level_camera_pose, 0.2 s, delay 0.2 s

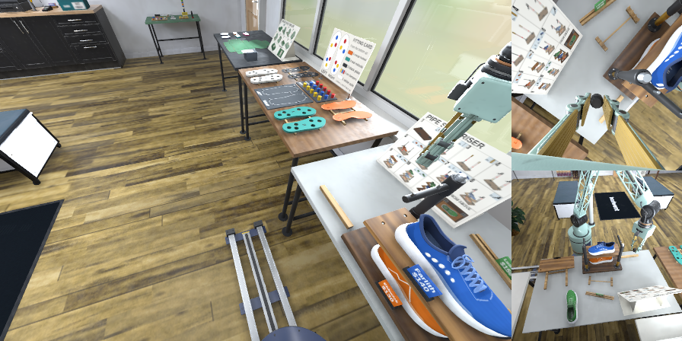R 527 398 422, 0 100 3, -67 2 -74, 32. Base. Head 37 48. Camera 731, 0 74 67, 100 0 0
R632599356500600503433502426032 B500500500 E500500

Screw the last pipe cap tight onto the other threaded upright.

R629584338500600500467500406000
